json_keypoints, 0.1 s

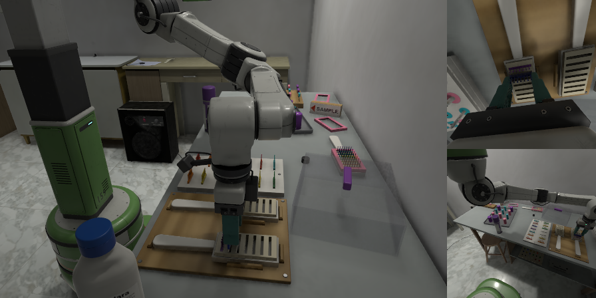R 627 -536 913, 0 0 -100, 0 100 0, 42. Base. Camera 690 -987 1314, -15 88 -45, 99 15 -3
{"arm": {"points": [627.1, -536.1, 1032.6, 627.0, -566.7, 912.5, 627.0, -505.0, 912.6]}, "base": [0.0, 0.0, 0.000]}

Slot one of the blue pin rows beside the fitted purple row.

{"arm": {"points": [627.6, -536.3, 1030.2, 627.6, -564.9, 910.1, 627.6, -507.1, 910.3]}}
